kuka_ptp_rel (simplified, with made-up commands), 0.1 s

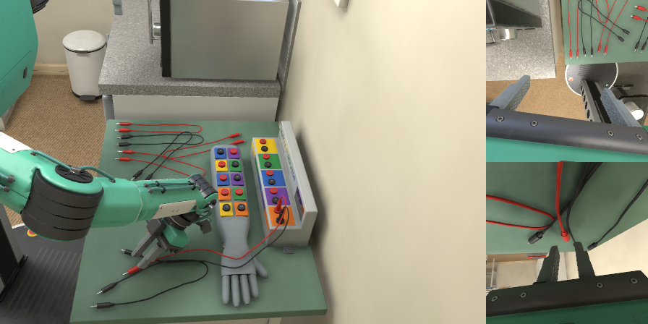R joints 85 22 -122 81 105 -99 17, 502 -219 41, -55 -45 -70, 64 -77 0, 25. L joints 116 78 -79 138 -58 109 -114, 321 329 411, 0 0 -100, 0 -100 0, 110. Torso joints 682. Camera 731 -821 931, -2 74 -67, 99 12 10

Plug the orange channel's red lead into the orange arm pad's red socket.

R: PTP_REL {A1 -0.66, A2 0.00, A3 -0.14, A4 -0.33, A5 -0.46, A6 0.43, A7 -0.11}
